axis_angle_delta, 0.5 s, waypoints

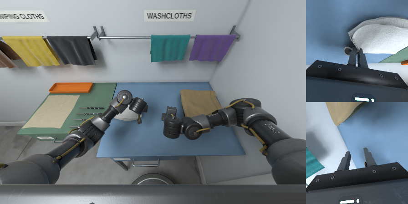R 505 -97 930, 78 -8 -62, -61 12 -79, 40. L 592 98 850, 53 10 -84, 8 98 17, 6. Base. Head 0 50. Camera 127 0 1486, 64 0 -77, 0 -100 0

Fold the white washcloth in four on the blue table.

right position: 0.0 0.0 0.0
left position: 0.3 2.7 2.8; rotation: -0.95 0.30 0.03 6.4; gripper: 0.8
base: 0.0 0.0 -0.1
